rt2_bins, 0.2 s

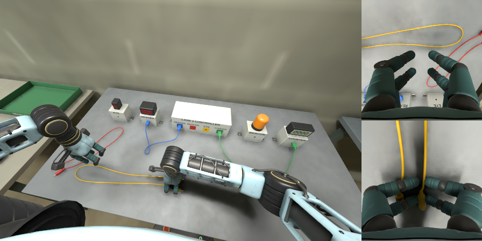R 304 89 -5, -1 4 -100, 99 11 0, 7, tips 19 -11 109, 19 12 109, -19 13 110, -19 -13 110. L 284 390 140, 0 0 -100, 0 100 0, 22, tips 19 19 131, 19 -19 131, -19 -19 131, -19 20 131. Base. Head 12 50. Camera 127 18 638, 62 13 -77, 20 -98 0

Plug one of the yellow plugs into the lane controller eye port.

0 128 128 128 128 128 128 255 128 131 128 128 126 128 128 130 128 128 126 128 128 128 128 128 128 128 204 128 128 128 128 128 128 128 128 128 128 128 128 128 128 128 128 128
